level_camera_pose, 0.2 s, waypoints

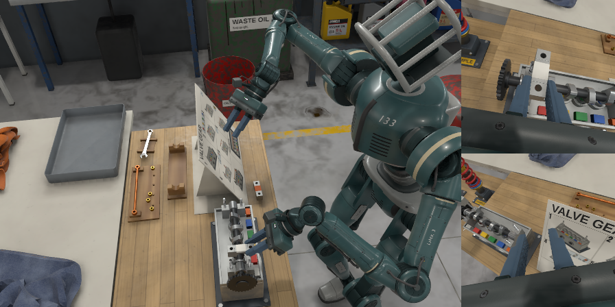R -45 927 1091, -56 65 -51, -68 -1 73, 30. L 0 1043 737, -76 65 -4, -6 -1 100, 21. Base. Camera 1257, -4 68 73, 100 5 0
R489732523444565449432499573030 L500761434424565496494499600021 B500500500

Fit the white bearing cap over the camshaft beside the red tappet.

L499761432424565494491499600000
